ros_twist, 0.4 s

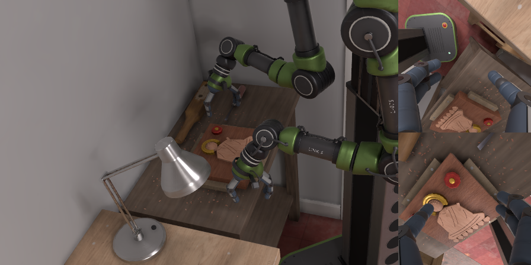R 262 -436 156, 1 0 -100, -98 -19 -1, 100, tips 0 -59 145, 12 58 146, -12 58 146. L 335 28 160, -1 -1 -100, 99 -17 -1, 75, tips 0 47 145, 12 -45 147, -12 -45 146. Base. Camera 631 1034 1275, -14 -77 -63, -94 30 -16

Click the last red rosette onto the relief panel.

right_twist: {linear: {x: -0.038, y: 0.009, z: 0.031}, angular: {x: 0.00, y: -0.02, z: -0.01}}
right_gripper: {position: 0.101}
right_thumb: {thumb_x: 0.000, thumb_y: 0.000, thumb_z: 0.000}
right_index: {index_x: 0.000, index_y: 0.000, index_z: 0.000}
right_middle: {middle_x: 0.000, middle_y: 0.000, middle_z: 0.000}
left_twist: {linear: {x: 0.000, y: 0.000, z: 0.000}, angular: {x: 0.00, y: 0.00, z: 0.00}}
left_gripper: {position: 0.074}
left_thumb: {thumb_x: 0.000, thumb_y: 0.000, thumb_z: 0.000}
left_index: {index_x: 0.000, index_y: 0.000, index_z: 0.000}
left_middle: {middle_x: 0.000, middle_y: 0.000, middle_z: 0.000}
cmd_vel: {linear: {x: 0.000, y: 0.000}, angular: {z: 0.000}}
